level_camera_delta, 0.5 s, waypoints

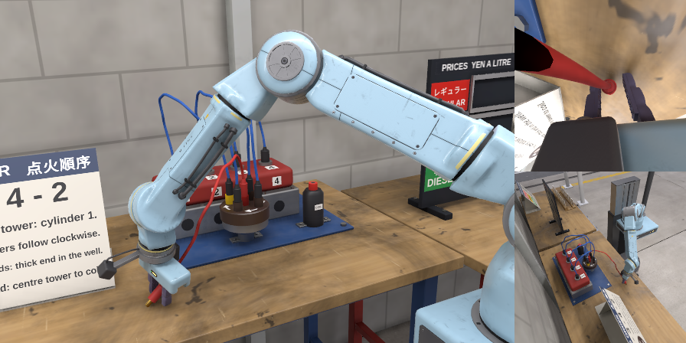R -217 462 764, -17 96 22, 71 27 -65, 30. Base. Camera 489, -1 29 96, 100 4 0

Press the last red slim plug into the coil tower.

R502502498500500500470 B500500500
